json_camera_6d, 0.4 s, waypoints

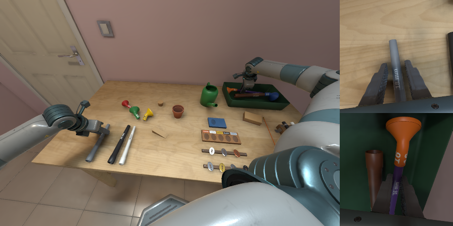R 551 -172 863, 30 36 88, 14 -93 34, 16. L -371 107 632, 2 36 93, 100 4 -3, 36. Base. Head -26 46. Camera 548, 0 -69 -72
{"right": {"position": [0.551, -0.172, 0.863], "rotation": [-0.944, -0.021, 0.329, 0.138, -0.932, 0.336], "gripper": 0.016}, "left": {"position": [-0.371, 0.107, 0.632], "rotation": [0.047, -0.932, 0.358, 0.999, 0.038, -0.032], "gripper": 0.036}, "base": [0.000, 0.000, 0.000], "head": [-0.450, 0.798]}

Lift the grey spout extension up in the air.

{"right": {"position": [0.552, -0.170, 0.865], "rotation": [-0.944, -0.021, 0.328, 0.138, -0.931, 0.338], "gripper": 0.031}, "left": {"position": [-0.371, 0.108, 0.634], "rotation": [0.047, -0.935, 0.352, 0.999, 0.038, -0.032], "gripper": 0.000}, "base": [0.000, 0.000, 0.000], "head": [-0.450, 0.798]}
